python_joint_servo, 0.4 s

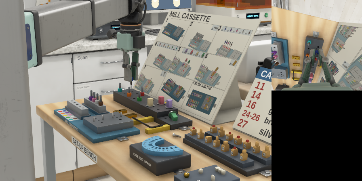R joints 49 93 230 226 0 -93 -63, 651 -692 80, 0 0 -100, 23 -97 0, 12. Torso joints 626. Camera -529 -24 390, 84 -48 -25, -50 -86 -1
arm.servo_j([0.856, 1.617, 0.230, 0.226, 0.002, -1.615, -1.093])
arm.gripper.move(0.012)
torso.move(0.626)

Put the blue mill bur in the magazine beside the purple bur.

arm.servo_j([0.797, 1.636, 0.191, 0.187, -0.001, -1.639, -0.902])
arm.gripper.move(0.008)
